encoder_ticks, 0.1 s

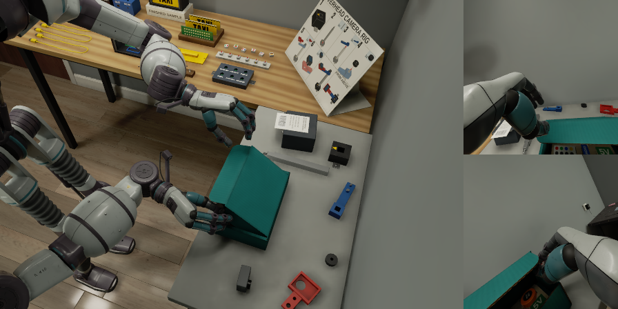R joints 50 36 -76 112 -42 -91 156, 676 -88 108, 90 25 -37, 37 -88 29, 0, tips 26 50 153, 30 73 156, 7 64 153. L joints 41 42 -45 131 -9 -72 82, 659 110 214, 56 -23 -79, -82 -27 -50, 44, tips 21 -26 153, 30 -90 155, 6 -90 154. Torso joints 527. Base. Camera 833 -576 1008, -17 61 -78, 96 27 0
2615,2453,1184,3327,1572,1009,3820,0,26,50,153,30,73,156,7,64,153,2518,2526,1535,3536,1942,1228,2976,44,21,-26,153,30,-90,155,6,-90,154,527,0,0,2048

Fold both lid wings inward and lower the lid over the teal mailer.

2617,2454,1183,3326,1578,1016,3816,0,26,65,147,29,56,150,6,62,152,2588,2496,1485,3516,1994,1184,2879,44,21,-26,153,30,-90,155,6,-90,154,527,0,0,2048
